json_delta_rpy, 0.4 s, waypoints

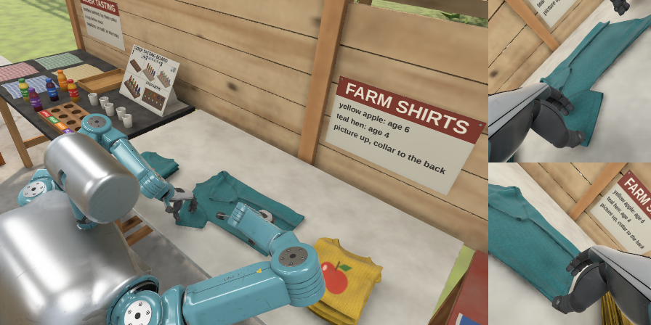R 572 -157 64, 8 1 -100, 99 7 8, 55, tips 15 12 124, 21 82 125, 4 82 125. L 485 118 28, 0 0 -100, -100 0 0, 45, tips 15 -17 124, 21 -77 125, 4 -77 125. Base. Camera -31 -578 906, 61 51 -60, 67 -74 4

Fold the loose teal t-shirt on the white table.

{"right": {"position": {"x": 0.0, "y": -0.1, "z": 0.0}, "rotation": {"roll": -0.2, "pitch": 0.6, "yaw": 0.0}, "thumb": {"thumb_x": 0.3, "thumb_y": 0.1, "thumb_z": 0.0}, "index": {"index_x": 0.0, "index_y": 0.2, "index_z": 0.0}, "middle": {"middle_x": 0.0, "middle_y": 0.2, "middle_z": 0.0}}, "left": {"position": {"x": 1.2, "y": -0.6, "z": -2.3}, "rotation": {"roll": 0.3, "pitch": 0.4, "yaw": 0.5}, "thumb": {"thumb_x": 0.1, "thumb_y": 0.3, "thumb_z": 0.0}, "index": {"index_x": 0.0, "index_y": 0.5, "index_z": 0.0}, "middle": {"middle_x": 0.0, "middle_y": 0.2, "middle_z": -0.1}}, "base": {"forward": 1.0, "left": 0.5, "turn_left": 0.0}}
